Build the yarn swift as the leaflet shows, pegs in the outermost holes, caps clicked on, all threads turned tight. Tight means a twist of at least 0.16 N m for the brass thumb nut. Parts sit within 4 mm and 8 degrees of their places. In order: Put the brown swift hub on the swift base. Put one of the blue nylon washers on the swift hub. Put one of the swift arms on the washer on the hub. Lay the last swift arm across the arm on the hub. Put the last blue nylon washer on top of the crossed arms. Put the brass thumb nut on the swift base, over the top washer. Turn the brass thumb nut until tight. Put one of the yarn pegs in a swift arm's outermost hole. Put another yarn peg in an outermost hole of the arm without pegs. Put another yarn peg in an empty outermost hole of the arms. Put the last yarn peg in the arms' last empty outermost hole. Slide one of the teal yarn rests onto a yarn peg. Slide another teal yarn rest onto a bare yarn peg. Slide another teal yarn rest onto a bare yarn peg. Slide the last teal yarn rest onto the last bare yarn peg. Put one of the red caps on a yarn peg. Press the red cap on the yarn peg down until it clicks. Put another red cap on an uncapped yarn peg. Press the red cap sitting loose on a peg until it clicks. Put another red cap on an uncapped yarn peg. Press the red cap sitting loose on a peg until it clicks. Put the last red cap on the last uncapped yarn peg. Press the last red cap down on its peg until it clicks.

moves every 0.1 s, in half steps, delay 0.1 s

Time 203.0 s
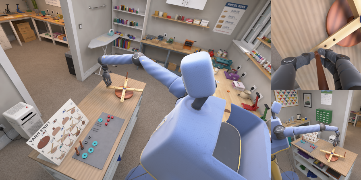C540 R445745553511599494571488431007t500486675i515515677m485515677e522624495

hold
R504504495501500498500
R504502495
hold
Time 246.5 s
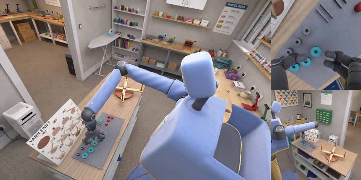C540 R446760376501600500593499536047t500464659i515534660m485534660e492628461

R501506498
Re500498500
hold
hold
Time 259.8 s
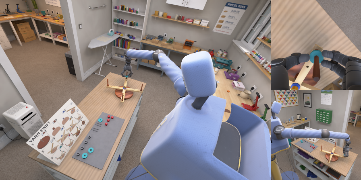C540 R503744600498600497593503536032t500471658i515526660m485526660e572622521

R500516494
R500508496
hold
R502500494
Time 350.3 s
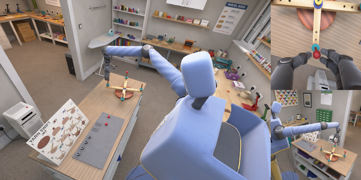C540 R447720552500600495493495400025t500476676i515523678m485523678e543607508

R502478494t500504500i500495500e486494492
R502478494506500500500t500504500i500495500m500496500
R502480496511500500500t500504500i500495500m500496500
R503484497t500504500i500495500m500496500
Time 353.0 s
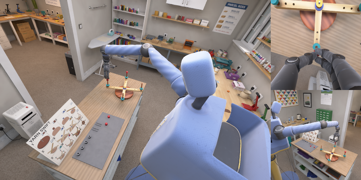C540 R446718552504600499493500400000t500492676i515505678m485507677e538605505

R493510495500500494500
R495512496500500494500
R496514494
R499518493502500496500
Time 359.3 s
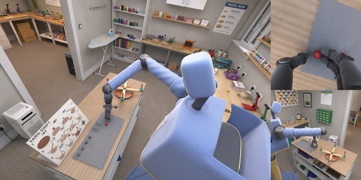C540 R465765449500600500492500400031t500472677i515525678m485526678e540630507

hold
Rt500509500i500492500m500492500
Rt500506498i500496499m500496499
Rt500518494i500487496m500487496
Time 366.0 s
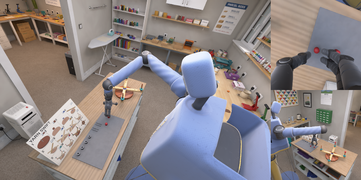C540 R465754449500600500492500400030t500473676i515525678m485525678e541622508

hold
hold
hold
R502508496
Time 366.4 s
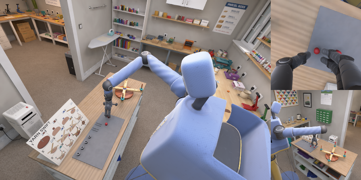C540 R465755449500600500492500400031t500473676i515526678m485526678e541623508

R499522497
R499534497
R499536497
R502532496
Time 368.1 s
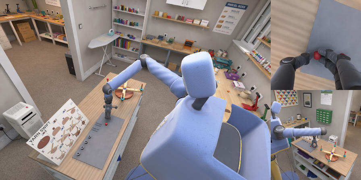C540 R465765449500600500492500400011t500484675i515516677m485518677e540630507

R501466498
R506440502e514460508
R514422508e525450513
R529410519e544442520
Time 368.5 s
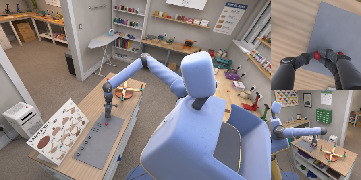C540 R466756449500600500492500400011t500484675i515516677m485518677e543622509

R546408530
R558416542498500499500
R567430547
R572438552e597462532
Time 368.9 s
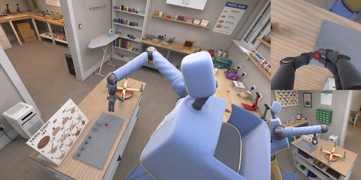C540 R476738457499600499492499400011t500484675i515516677m485518677e560611516

R575442555e600464526
R574448557499500497500e603474523
R575454559e606480520
R574456566e610482517
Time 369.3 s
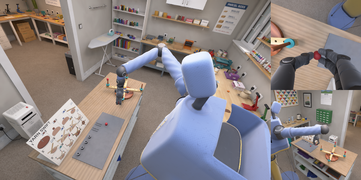C540 R490727469499600499493499400011t500484675i515516677m485518677e577605521

R574458568498500499500e610486511
R572460571
R570464572
R568468576
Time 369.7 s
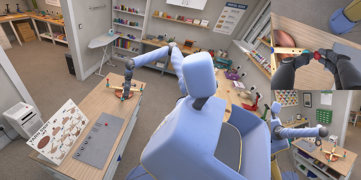C540 R508718486499600497493497400011t500484675i515516677m485518677e608601525

R567472578499500497500e590502496
R562476580e585502494
R561480584e579502492
R560486586501500498500e570488488
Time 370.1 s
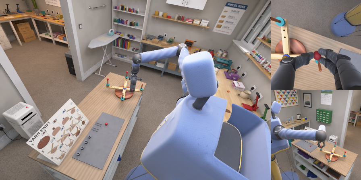C540 R521713502499600496493496400011t500484675i515516677m485518677e624602524

R556488588e559488488
R552492589501500498500e551504491
R550498588e546512493
R545500584500500500500e533514494
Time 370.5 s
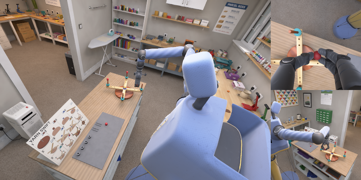C540 R535711525500600495493495400011t500484675i515516677m485518677e640601522

R539502577t500524488m500476489e526512496
R532504563
R527506550
R520510534
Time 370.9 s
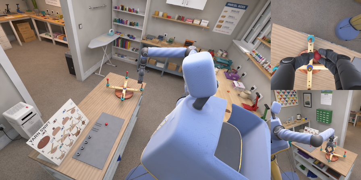C540 R543712542499600494493494400011t500483675i515516677m485518677e645604521

R513510521
R505506509
R502504501
hold
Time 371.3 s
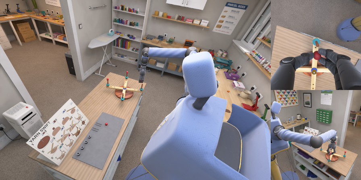C540 R545715547500600495493495400011t500483675i515516677m485518677e646605521

hold
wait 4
R502498496
R506500496
R514502493501500498500
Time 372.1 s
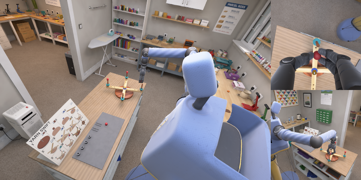C540 R545716547500600495493495400011t500483675i515516677m485518677e646605521

R521504491
R524506490501500498500
R524506490501500498500
R516504492501500498500
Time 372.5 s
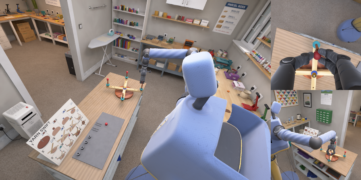C540 R550717546501600495493495400011t500483675i515516677m485518677e650607520

R509502495
R502500496
R502502496
R502504496
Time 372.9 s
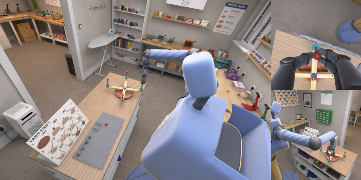C540 R551719545501600496493496400011t500483675i515516677m485518677e651607520

R502506496t500523489i500481492e493498501
R499506497t500521490i500482492m500478490
R499502497t500520491i500483493m500479491
R502500496t500519491
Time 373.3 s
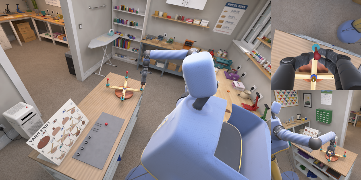C540 R551720545502600496493496400011t500483675i515516677m485518677e650607520

R502498496t500519492i500484494
Ri500485494m500480492
Rt500518492m500481492
Rt500518492i500486494
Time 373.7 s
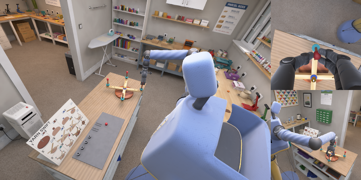C540 R552721545502600496493496400012t500483675i515516677m485518677e650607520

Rt500517493i500487495m500482493
Rt500513495i500490496m500487495
Rt500504499i500496499m500495499
Rt500499500i500501500m500501500
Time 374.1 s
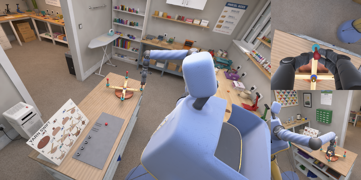C540 R552721545502600496493496400013t500482676i515516677m485518677e650607520

Rt500498500i500502500m500502500
Rt500498500i500503500m500503500
hold
Rt500499499i500502500m500502500
hold
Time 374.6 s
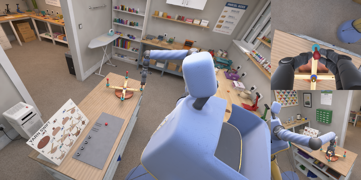C540 R552721545502600496493496400019t500479676i515519677m485521677e650607520

Rt500499500i500502500
Rt500498500i500502500
Rt500497501i500503501m500501500
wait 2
R499492497
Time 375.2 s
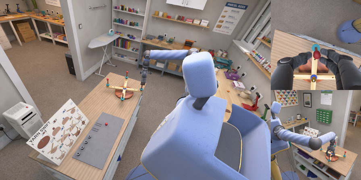C540 R552721545502600496493496400025t500476676i515523678m485523678e650607520

R499486497t500503500i500496500m500497500
R500480496t500504500i500495500
R500478496t500504500i500495500m500496500
R499478497505500498500t500504500i500495500m500496500
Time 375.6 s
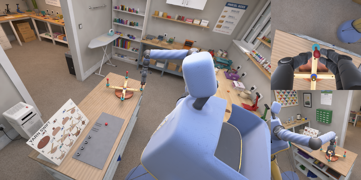C540 R552718545502600496493496400019t500479676i515519678m485520678e651606520

R497480497510500498500t500504500i500495500
R498484495t500504500i500495500m500496500
R500488496t500504500i500495500m500496500
R501492498502500501500t500504500i500495500
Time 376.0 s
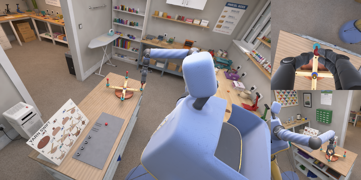C540 R551715545502600500493500400009t500483676i515514678m485516678e651605520

Rt500504500i500495500m500496500
Rt500504501i500495500m500496501
Rt500504501m500496501
Rt500504500m500495500
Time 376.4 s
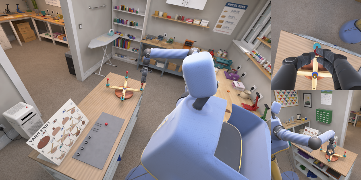C540 R551715545502600501493501400000t500488677i515508678m485512678e651605519

Rt500502499i500498499m500498499
R500498496t500506497i500495498m500495498
R500500496t500509496i500492497m500493497
R502502496t500507497i500494498m500495498
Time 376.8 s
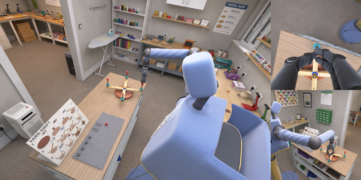C540 R551715545502600501493501400000t500492676i515505677m485507677e651606520

R503506497501500503500t500501500i500499500m500501500
R506508496500500504500m500501500
R510508496500500506500
R510508496501500507500
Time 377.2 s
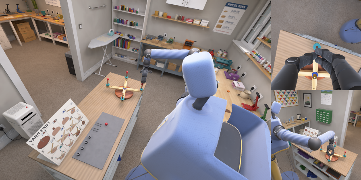C540 R552717545500600501493501400000t500493676i515505678m485507677e654608519

R509510495501500507500
R507510494500500506500
R507512494500500504500
R504514495501500503500
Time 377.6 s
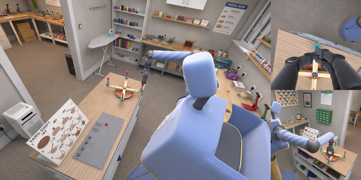C540 R554720545495600501493500400000t500493676i515505678m485507677e659611517

R502516494501500503500
R502518494m500501501
R502520494499500502500t500503499m500501501
R502520494499500502500
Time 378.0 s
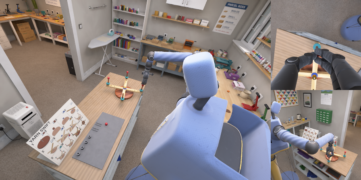C540 R554721544493600501493501400000t500492676i515503676m485504675e661612517

hold
R502520496500500500500
hold
R502518496
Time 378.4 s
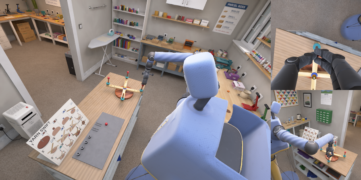C540 R554722544492600501493501400000t500492676i515503676m485504674e662612517

hold
R502520496
R502522494500500500500
R502522494
hold
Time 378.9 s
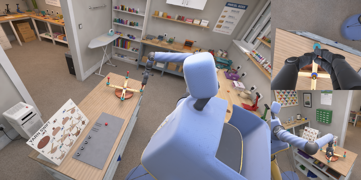C540 R554722544492600502493501400000t500492676i515503676m485504674e662613517

R502522496
hold
R502520496
R502514496
R499508497499500497500e492496503
R499500497e488492504
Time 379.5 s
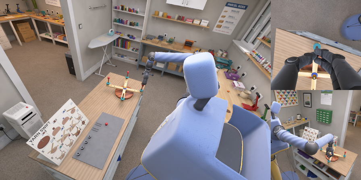C540 R554722544492600501493501400000t500492676i515503676m485504674e661612517

R498494499500500496500
R498490499500500496500
R496484498500500496500
R494480498500500494500
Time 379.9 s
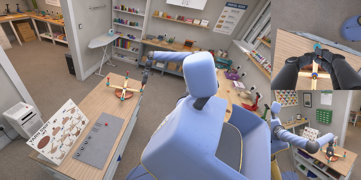C540 R554720545495600501493500400000t500492676i515505677m485505676e659610518

R491478496499500493500
R486476496499500491500t500502499
R488476497501500492500i500499499
R493470497500500496500t500497500i500504500m500505501
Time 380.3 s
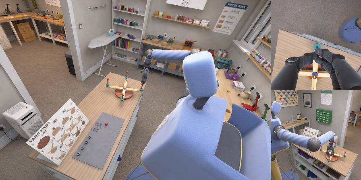C540 R552716545500600501493501400000t500493676i515505678m485506676e652606519

R499466493t500487501i500514501m500513502
R493460480t500481501i500518501m500518502e492482499
R484458461501496498500t500484500i500517500m500515501
R469474435501492498500i500510500
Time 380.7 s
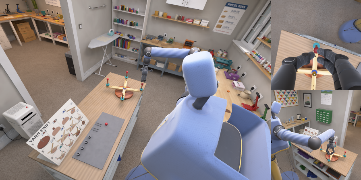C540 R550709543501600500493500400019t500478677i515519678m485520678e651603519

R457494417500488500500
R454512407500484500500
R453520405497482501500e461492510
R454526407497482501500
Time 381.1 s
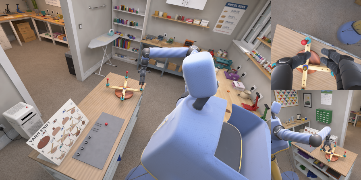C540 R542708527502600501502501400031t500473676i515526678m485526678e645601520

R452526406497480501500
R450526408497480501500e439498511
R449526409497480501500e431496510
R446526410499480502500e424500510
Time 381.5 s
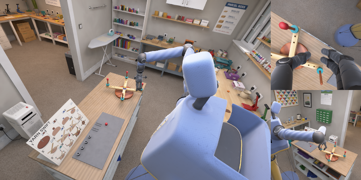C540 R532714507502600501516500401031t500473676i515526678m485526678e632599523

R445528412499480502500e421502508
R441528413497478501500e413504507
R440526414497478501500e412506504
R439526416499478502500e407508500
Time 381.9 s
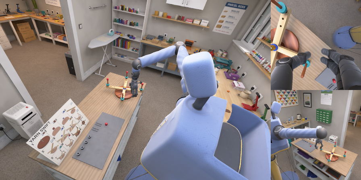C540 R519721486502600501534500406031t500473676i515526678m485526678e606598524

R439526418499478502500e403508494
R436526419497478501500e402510492
R433526420499478502500e401514489
R431526421499480502500e397516483
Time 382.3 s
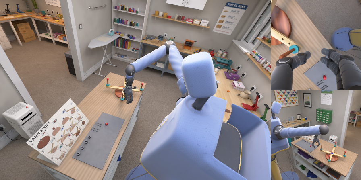C540 R505728468502600501549500413031t500473676i515526678m485526678e582599521

R430526423499480502500e402520481
R430526423499480502500e405522478
R429526425499480502500e402520470
R426526428499480502500e404524466
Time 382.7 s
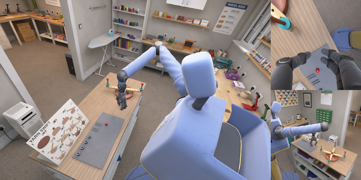C540 R490734452501600501562500421031t500473676i515526678m485526678e557602514

R424526432499480502500e409526464
R428528433499482502500e416524463
R431530437499484502500e419528460
R438534442499486502500e427532461
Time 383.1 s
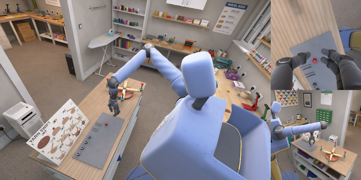C540 R475740439501600500571500430031t500473676i515526678m485526678e541606506

R445536449499488502500e436532462
R460538462
R470538472501498503500
R485534483
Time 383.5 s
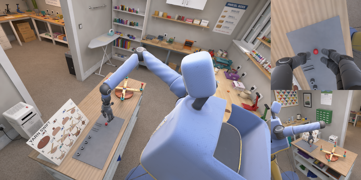C540 R463749427501600500577499436031t500473676i515526678m485526678e525614496

R495524491
R500514496
R499508497
hold
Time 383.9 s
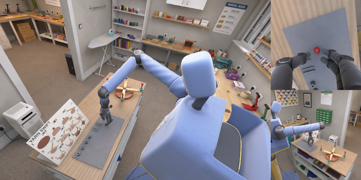C540 R461754426500600500577500437031t500473676i515526678m485526678e523617496

hold
R502498496
hold
hold
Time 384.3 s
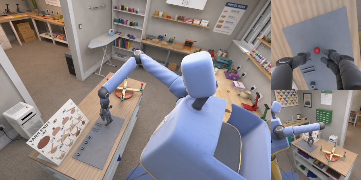C540 R461755426500600500577500437031t500473676i515526678m485526678e523617496

hold
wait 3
R501508498
R501522498
R501532498
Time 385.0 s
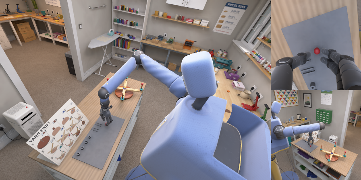C540 R461757426500600500577500437031t500473676i515526678m485526678e523618496

R499536497
R502532496
R502522496
R501510498
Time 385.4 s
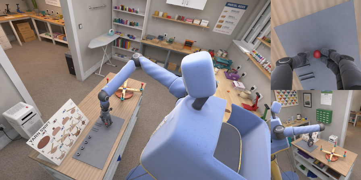C540 R461765426500600500577500437031t500473676i515526678m485526678e522625495

Re500500500
R501498498500500500500
Rt500504500i500496500m500496500
Rt500511500i500489500m500489500
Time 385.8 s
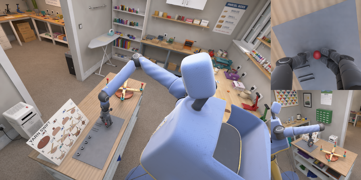C540 R461765426500600500577500437030t500473676i515525678m485525678e522624495

Rt500510497i500491498m500491498
Rt500521491i500483493m500480493
Rt500529485i500477490m500476490
hold
